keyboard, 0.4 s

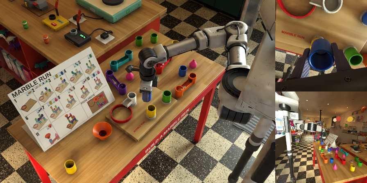R 38 1003 875, 0 100 0, 18 0 98, 41. Base. Camera 1145, 0 74 67, 100 0 0

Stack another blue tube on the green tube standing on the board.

> d72 f5 w49 x10
